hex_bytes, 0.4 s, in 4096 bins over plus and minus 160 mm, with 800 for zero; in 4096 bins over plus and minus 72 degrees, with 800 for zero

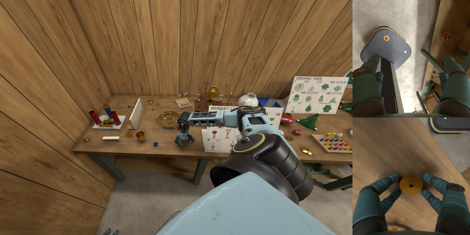R 47 681 443, 0 100 0, -74 0 -68, 42, tips 19 -29 131, 19 29 131, -19 29 131, -19 -29 131. L -254 665 -57, 21 92 33, 4 -34 94, 112, tips 19 66 131, 19 -66 131, -19 -66 131, -19 66 131. Base. Head -42 45. Camera 1458, 0 71 71, 100 0 0

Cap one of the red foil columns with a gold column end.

800800800800800800D1D8008997FF80075F80080076A80D8008987FF800800800800800800000800800800800800800800800800800800800800800800800800
